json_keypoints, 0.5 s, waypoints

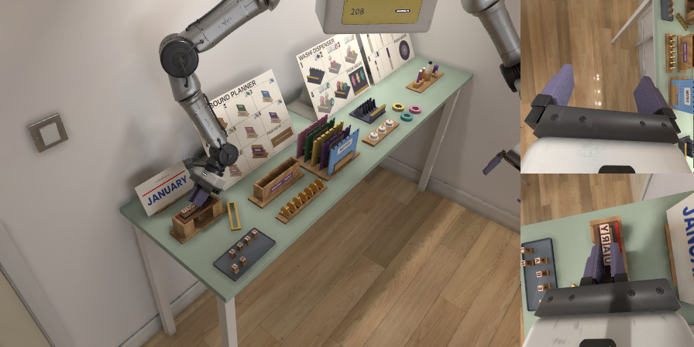R 265 -535 101, 53 -53 -66, -71 -71 0, 13. L 442 286 299, 28 -67 -68, -82 -54 19, 94. Camera 1208 -382 1024, -75 4 -66, 5 100 0
{"right": {"points": [201.6, -471.4, 180.4, 276.8, -523.5, 101.0, 253.4, -546.8, 101.0]}, "left": {"points": [408.1, 366.9, 381.0, 395.4, 255.5, 309.8, 488.8, 317.1, 288.0]}}

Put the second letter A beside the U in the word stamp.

{"right": {"points": [201.6, -471.4, 180.4, 282.8, -517.5, 100.9, 247.5, -552.8, 101.0]}, "left": {"points": [408.1, 367.0, 381.0, 395.3, 255.6, 309.8, 488.7, 317.2, 288.0]}}
